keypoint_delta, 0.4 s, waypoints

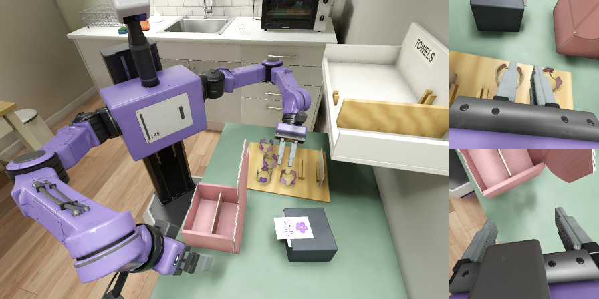R -108 470 197, 29 90 31, 89 -14 -44, 94. L 167 542 512, -25 62 -75, -96 -7 27, 24. Base. Camera 1418, -4 68 73, 100 6 0

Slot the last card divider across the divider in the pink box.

R500500500 L620511491509485484510479486
